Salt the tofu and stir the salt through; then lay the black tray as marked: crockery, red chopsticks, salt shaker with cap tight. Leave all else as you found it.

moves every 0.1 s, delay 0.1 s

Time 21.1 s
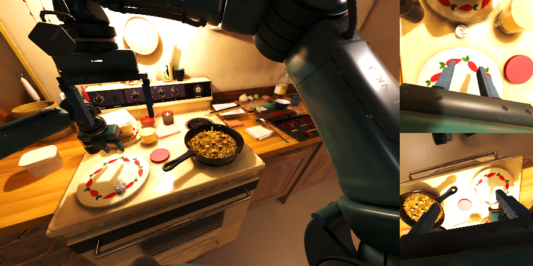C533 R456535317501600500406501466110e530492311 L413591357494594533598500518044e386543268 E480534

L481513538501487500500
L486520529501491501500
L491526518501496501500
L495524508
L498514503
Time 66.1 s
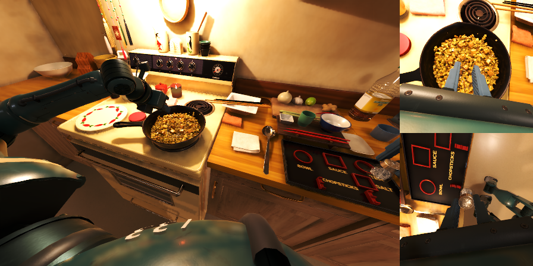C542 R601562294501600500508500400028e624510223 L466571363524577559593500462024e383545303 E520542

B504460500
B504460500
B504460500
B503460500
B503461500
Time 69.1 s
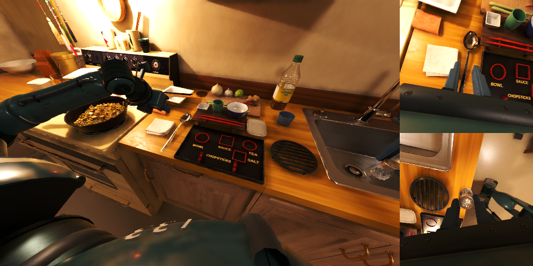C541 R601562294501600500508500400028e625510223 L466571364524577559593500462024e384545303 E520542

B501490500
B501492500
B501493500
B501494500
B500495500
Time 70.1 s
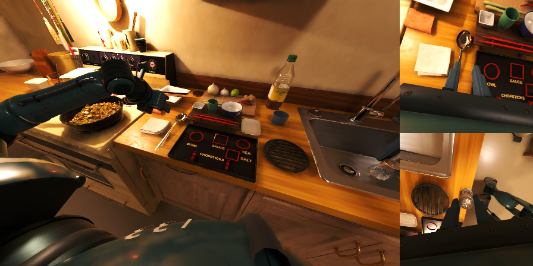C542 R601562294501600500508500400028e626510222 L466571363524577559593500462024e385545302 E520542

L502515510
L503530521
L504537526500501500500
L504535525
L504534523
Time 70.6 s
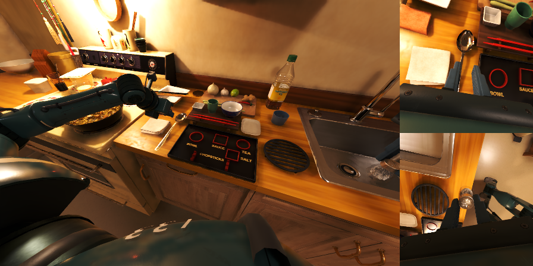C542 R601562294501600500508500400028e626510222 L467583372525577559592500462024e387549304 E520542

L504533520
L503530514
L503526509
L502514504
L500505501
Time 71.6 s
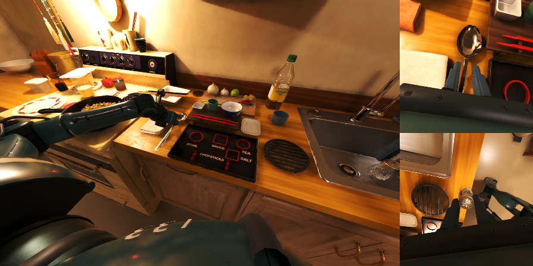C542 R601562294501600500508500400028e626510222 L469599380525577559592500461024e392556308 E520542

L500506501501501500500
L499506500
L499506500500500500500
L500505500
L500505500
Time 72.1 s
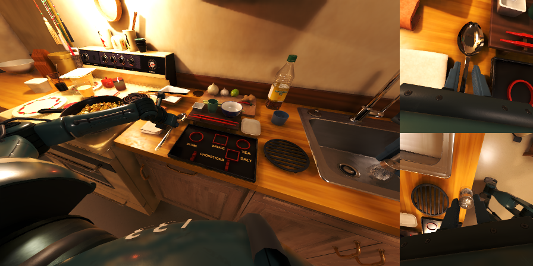C542 R601561294501600500508500400028e626510222 L469603380525576559592500461024e392557308 E520542

L500506500
L500506500
L500506500
L500506500
L500505500
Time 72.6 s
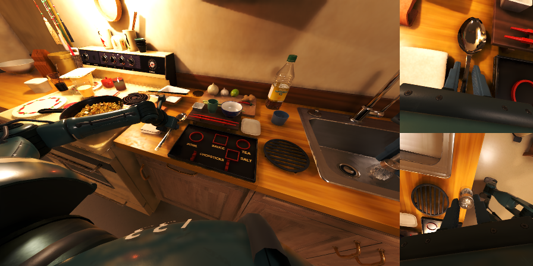C542 R601562294501600500508500400028e626510222 L469606380525576559592500461024e392558307 E520542

L500500500
hold
hold
hold
hold
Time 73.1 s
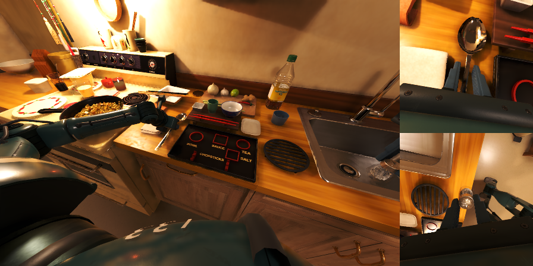C542 R601562294501600500508500400028e626510222 L469606380525576559592500461024e392558307 E520542

hold
L500500500500500500476
hold
hold
hold
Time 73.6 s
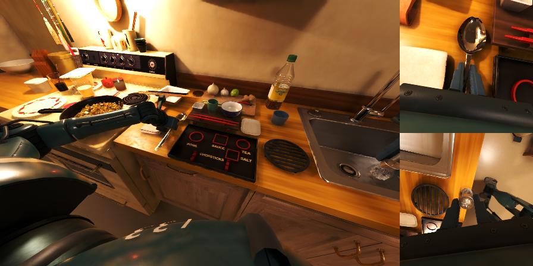C542 R601562294501600500508500400028e626510222 L469606380525576559592500461011e392558307 E520542

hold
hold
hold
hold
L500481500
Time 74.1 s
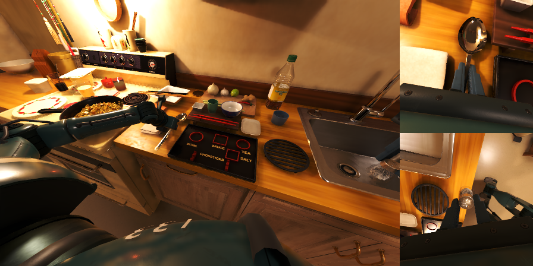C542 R601562294501600500508500400028e626510222 L469606380525576559592500461008e392558307 E520542

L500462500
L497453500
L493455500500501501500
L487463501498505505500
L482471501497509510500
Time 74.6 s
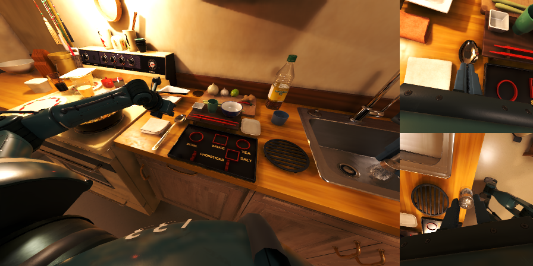C542 R601562294501600500508500400028e626510222 L467588380525576559592501460003e390553308 E520542

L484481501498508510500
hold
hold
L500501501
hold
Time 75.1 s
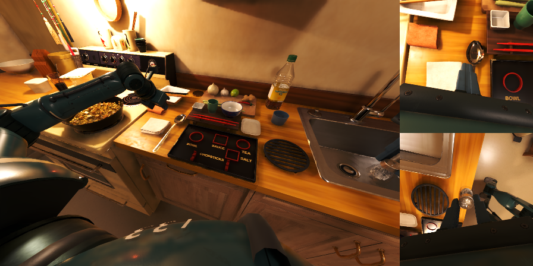C542 R601562294501600500508500400028e626510222 L462579381522581555587510452000e390549308 E520542

L501502499500500500524
L506514496501497496500
L512528494501494493500
L513534494501494492500
L513533496502495493500
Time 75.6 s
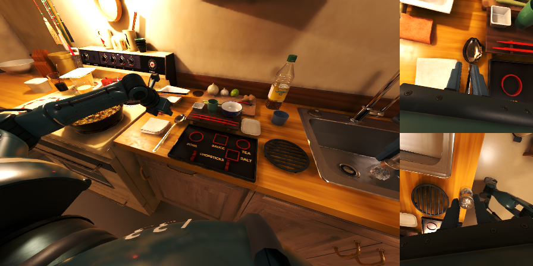C542 R601561294501600500508500400028e626510222 L464585380523579557589506456019e390551307 E520542

L509529500501497496500
L505526503
L502516504
hold
hold
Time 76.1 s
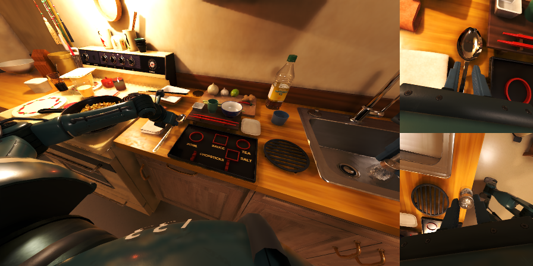C542 R601562294501600500508500400028e626510222 L469600379526577559592500460024e391557307 E520542

hold
L499501500
L499504500501499500500
L500506500
L500506499
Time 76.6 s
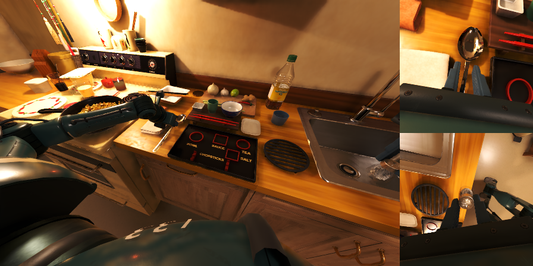C542 R601562294501600500508500400028e626510222 L468601379525576559592500461024e391557307 E520542

L500505500
L500505500
L500506500
L500506500
L500506500
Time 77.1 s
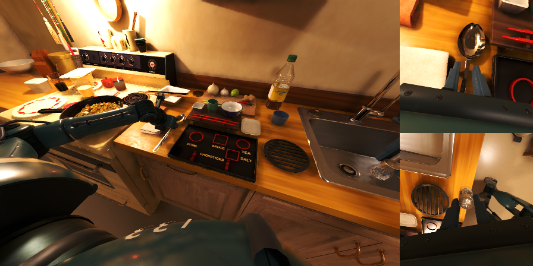C542 R601562294501600500508500400028e626510222 L468604379525576559592500461024e391558307 E520542

L500506500
L500506500
L500505500
L500500500
hold
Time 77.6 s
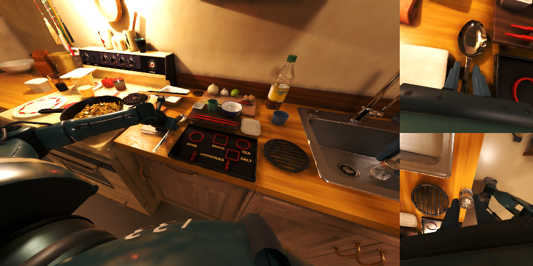C541 R601561294501600500508500400028e626510223 L468606380526576560592500461024e391559307 E520542

hold
hold
hold
hold
hold
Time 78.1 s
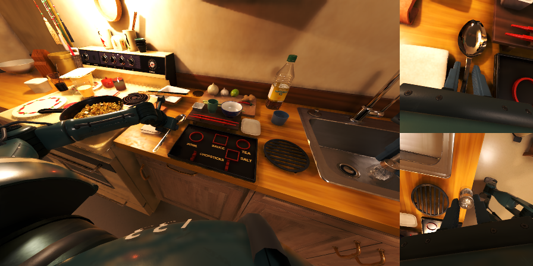C542 R601562294501600500508500400028e626510222 L468606379525576559592500461024e391559306 E520542

L500499500500500500476
hold
hold
hold
hold
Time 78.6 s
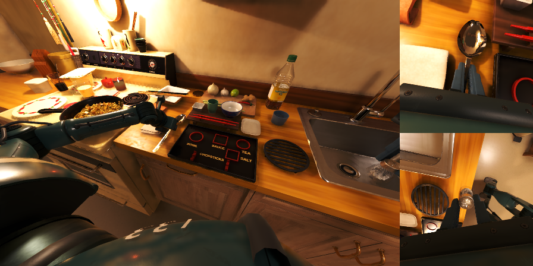C542 R601562294501600500508500400028e626510222 L468605379525576559592500461009e391559306 E520542

hold
hold
hold
L500481500
L499461500
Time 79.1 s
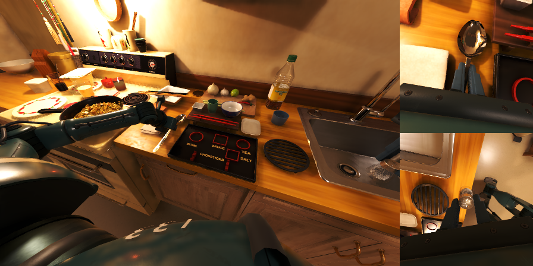C542 R601562294501600500508500400028e626510222 L468605379525577559592500461008e391559306 E520542

L497453500
L493456500500501500500
L488463501499505505500
L482471501497509511500
L476475502497511513500
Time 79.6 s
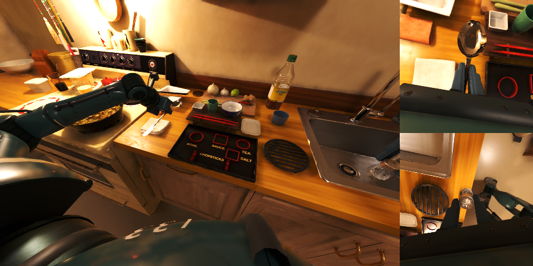C542 R601561294501600500508500400028e626510222 L464582380524578557590505456008e390552307 E520542

L473477503497512514500
L471478503497512514500
L471478503496512515500
L470479503497511515500
L471479503497511514500
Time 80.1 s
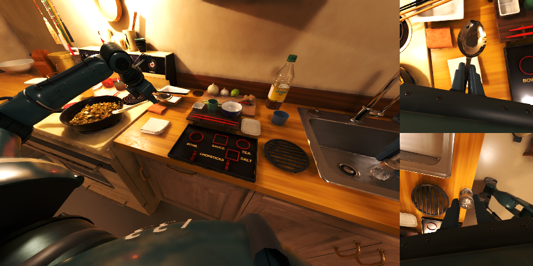C542 R601562294501600500508500400028e626510222 L449570381514587548574523437008e389546307 E520542

L470478503497512514500
L471478504497512514500
L470478504497512515500
L469479504497512515500
L469481504497512515500
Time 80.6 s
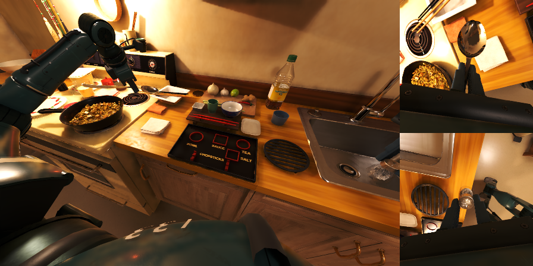C542 R601562294501600500508500400028e626510222 L433558384499591541549536421008e390542309 E520542

L468483504497511515500
L468484504497511514500
L468485504497512514500e500491499
L469488504497512515500e499491498
L471490504497512515500
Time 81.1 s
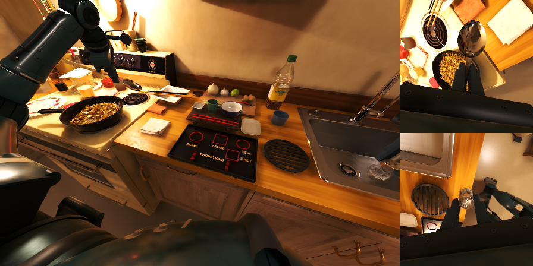C542 R601562294501600500508500400028e626510222 L417550386485591538523540411008e391538310 E520542

L472492504497512514500
L472493504497512514500
L471494504497512515500
L471495505497512515500
L471496505498512514500
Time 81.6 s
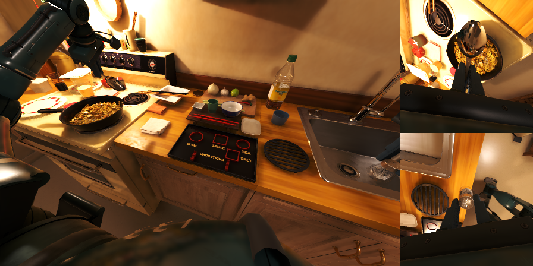C542 R601561294501600500508500400028e626510222 L400545388467587537488536407008e390535309 E520542

L471496505498512514500
L471496505497512514500
L471497505497511514500
L471498505497511514500
L470498505497512515500
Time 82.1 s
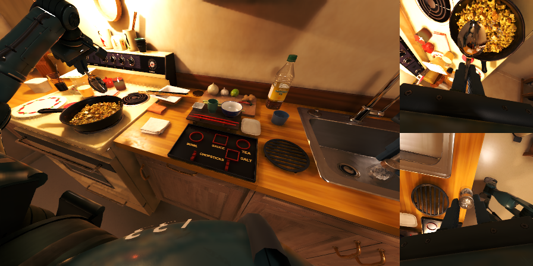C542 R601561294501600500508500400028e626510222 L383544391454578542460523411008e387535306 E520542

L471497506497512515500
L471497506497512514500
L471497506497512514500
L473497505498511513500
L483497503499507509500
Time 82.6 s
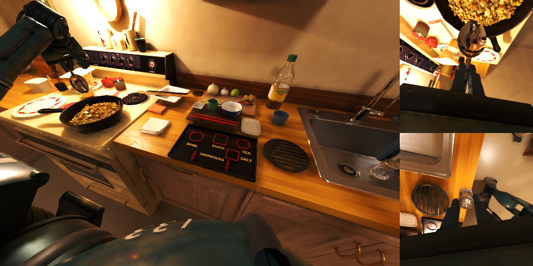C542 R601561294501600500508500400028e626510222 L368542394444567549437504422008e384536301 E520542

hold
hold
hold
hold
L504513500501500501500
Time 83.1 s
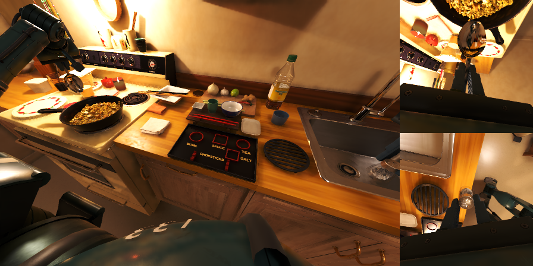C542 R601561294501600500508500400028e626510222 L365542395443564551434500425008e383537300 E520542

L509526501502500502500
L510532501503500503500
L509532501503500502500
L509531500502500502500
L509530500502499503500
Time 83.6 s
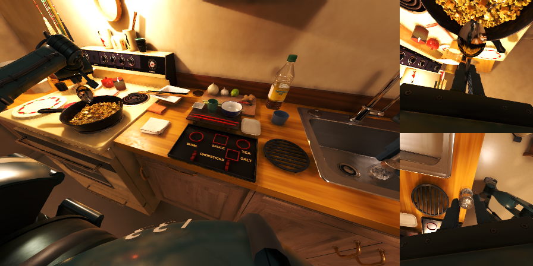C542 R601561294501600500508500400028e626510222 L369556395440560553434501425008e380539296 E520542

L507527501
L505524501501500501500
L502521500
L500519499
L496515494
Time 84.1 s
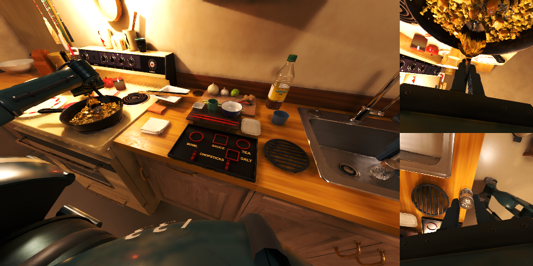C542 R601561294501600500508500400028e626510222 L372570395439557554434501425008e380541295 E520542

L493510489
L487505487
L482502490
L476501497
L473501505
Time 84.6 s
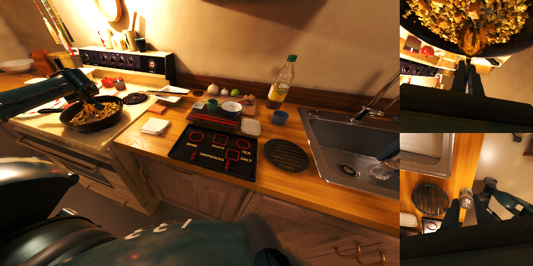C541 R601561294501600500508500400028e626510222 L365574391439558554434501425008e377540290 E520542

L476500516
L481500526
L491500532e514504527
L501501533e518502530
L512499532
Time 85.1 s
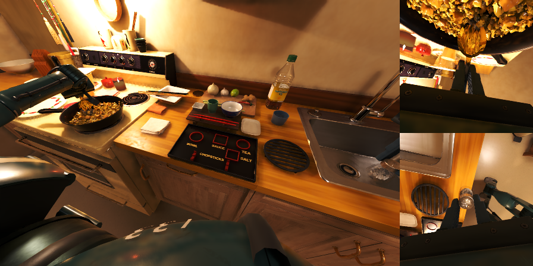C542 R601561294501600500508500400028e626510222 L356574402439558554434500425008e381542296 E520542

L521500528
L528500520
L533500512
L534500503
L534500494
